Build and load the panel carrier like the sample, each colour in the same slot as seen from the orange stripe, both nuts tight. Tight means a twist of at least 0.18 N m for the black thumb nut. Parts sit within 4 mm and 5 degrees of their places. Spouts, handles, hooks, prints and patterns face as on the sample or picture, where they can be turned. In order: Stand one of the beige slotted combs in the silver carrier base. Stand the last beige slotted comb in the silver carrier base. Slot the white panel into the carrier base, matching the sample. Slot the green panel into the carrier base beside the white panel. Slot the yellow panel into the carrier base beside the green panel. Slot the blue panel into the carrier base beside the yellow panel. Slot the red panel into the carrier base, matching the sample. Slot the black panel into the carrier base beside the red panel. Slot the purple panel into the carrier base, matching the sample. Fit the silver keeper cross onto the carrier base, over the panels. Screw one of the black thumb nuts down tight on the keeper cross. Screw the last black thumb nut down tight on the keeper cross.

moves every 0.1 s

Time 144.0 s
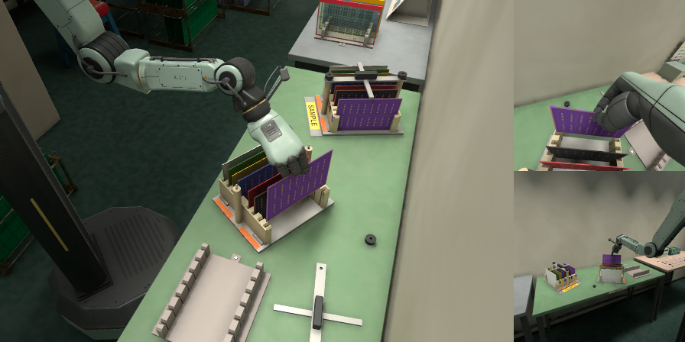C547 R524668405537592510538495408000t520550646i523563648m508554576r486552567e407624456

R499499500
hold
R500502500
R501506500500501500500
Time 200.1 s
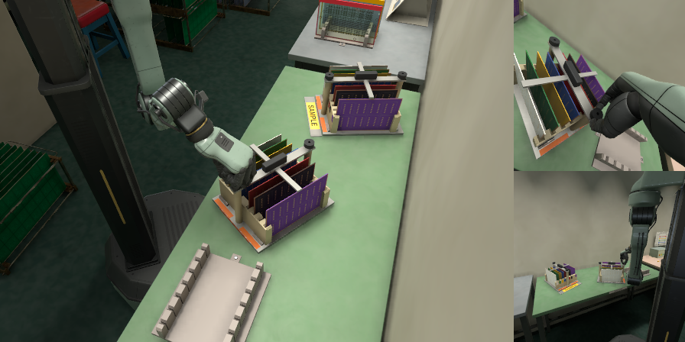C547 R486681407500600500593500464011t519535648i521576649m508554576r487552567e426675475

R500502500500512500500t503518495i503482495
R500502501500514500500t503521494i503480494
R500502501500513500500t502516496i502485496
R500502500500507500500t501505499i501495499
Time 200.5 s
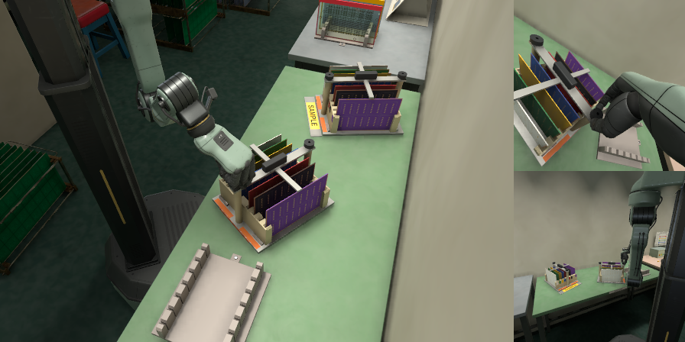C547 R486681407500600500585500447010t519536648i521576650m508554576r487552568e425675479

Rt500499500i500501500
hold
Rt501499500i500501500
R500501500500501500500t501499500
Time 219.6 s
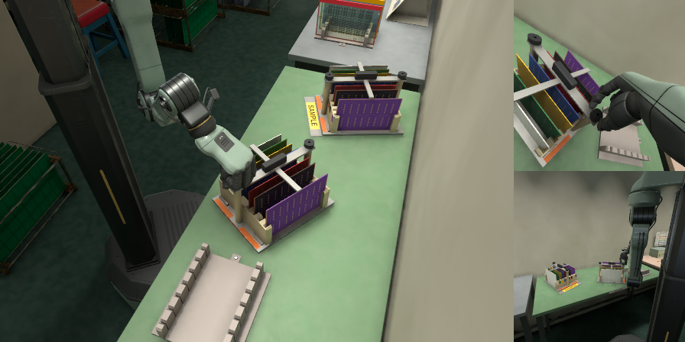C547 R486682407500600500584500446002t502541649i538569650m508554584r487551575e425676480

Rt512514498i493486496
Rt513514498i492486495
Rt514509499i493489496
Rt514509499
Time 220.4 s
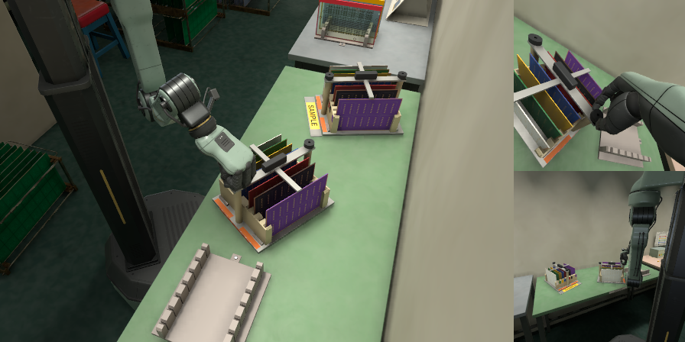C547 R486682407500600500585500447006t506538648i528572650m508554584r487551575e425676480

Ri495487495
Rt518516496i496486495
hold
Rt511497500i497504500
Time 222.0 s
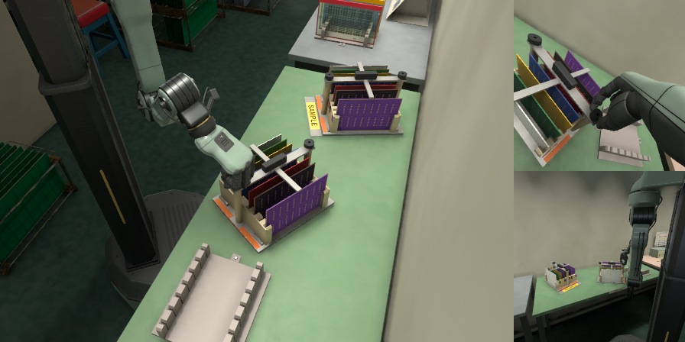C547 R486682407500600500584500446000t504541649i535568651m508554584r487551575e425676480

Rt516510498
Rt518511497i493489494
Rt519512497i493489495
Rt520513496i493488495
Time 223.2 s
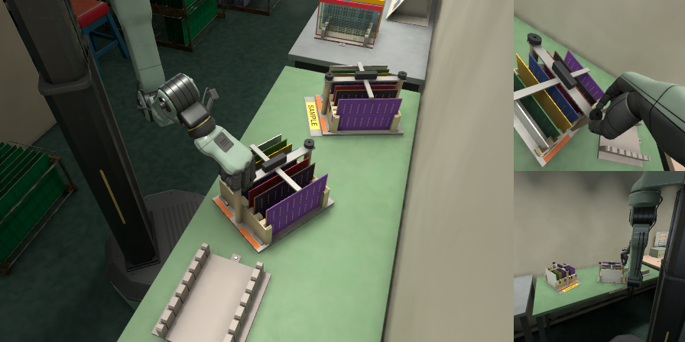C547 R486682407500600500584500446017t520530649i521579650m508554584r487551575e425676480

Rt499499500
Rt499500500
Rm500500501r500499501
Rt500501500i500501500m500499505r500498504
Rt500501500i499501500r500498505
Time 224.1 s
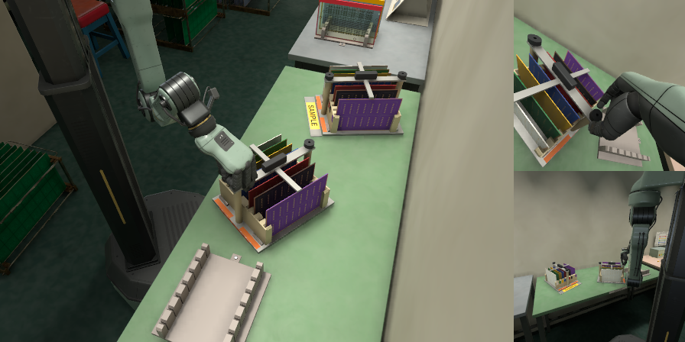C547 R486681407500600500584500446022t520528649i520585650m508553589r487549580e425675479

R500481500
R500469500
R500463500
R500468500
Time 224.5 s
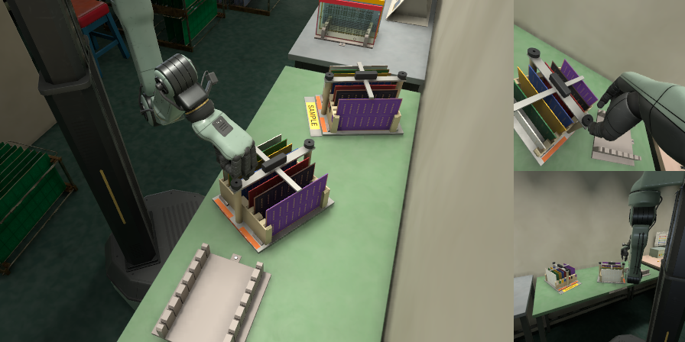C547 R486669407500600500584500446023t520527649i520585650m508553589r487549580e429674471

R500478500
R500489500
hold
hold
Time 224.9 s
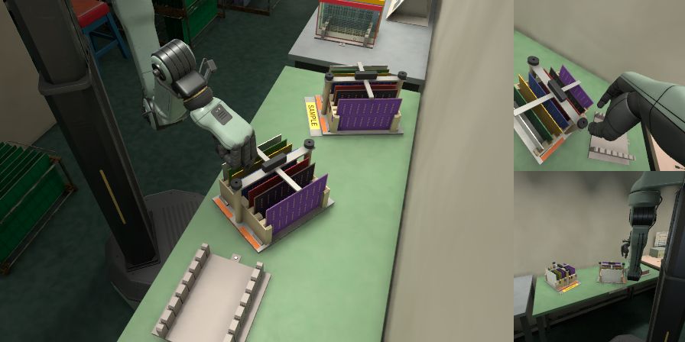C547 R486663407500600500584500446023t520527649i520585650m508553589r487549580e432672466

hold
hold
hold
hold
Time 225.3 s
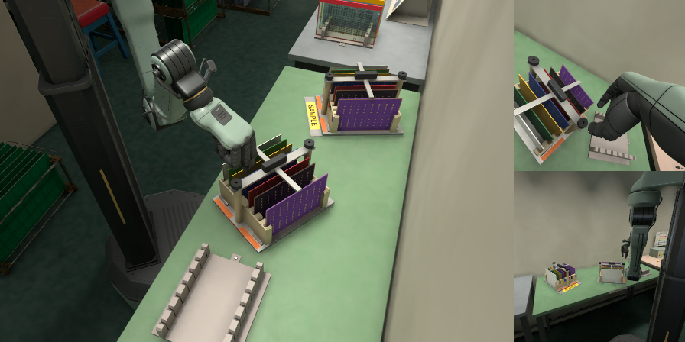C547 R486663407500600500584500446023t520527649i520585650m508553589r487549580e432672466

hold
hold
hold
hold
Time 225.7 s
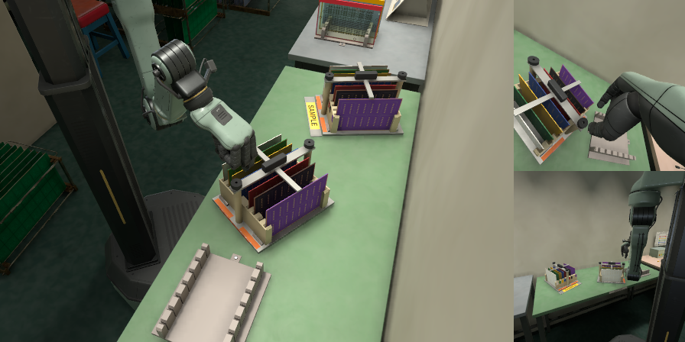C547 R486663407500600500584500446023t520527649i520585650m508553589r487549580e432672466

done
